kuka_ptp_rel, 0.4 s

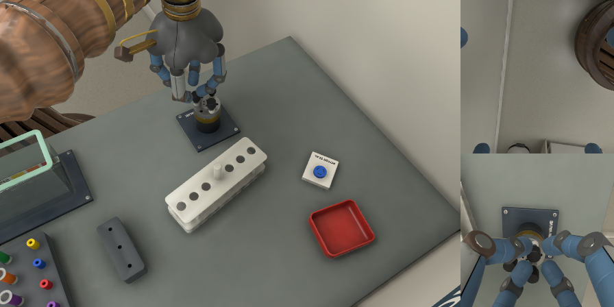R joints 42 103 -96 117 99 -79 -9, 592 -126 134, -1 -1 -100, 13 99 -1, 23, tips 0 -21 179, 21 0 179, -1 21 179, -22 0 179. L joints -103 -66 103 136 82 -115 144, 467 357 110, 0 0 -100, 0 -100 0, 195, tips 0 110 179, 110 0 179, 0 -110 179, -110 0 179. Torso joints 264. Base. Camera 688 -595 688, -1 50 -86, 100 6 2

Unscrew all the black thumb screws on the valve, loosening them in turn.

R: PTP_REL {A1 -0.03, A2 2.66, A3 -1.87, A4 -0.45, A5 1.94, A6 3.05, A7 40.51}
L: PTP_REL {A1 -0.09, A2 -0.11, A3 0.20, A4 -0.01, A5 0.23, A6 -0.07, A7 0.10}
SET_torso({t1 -1.5})
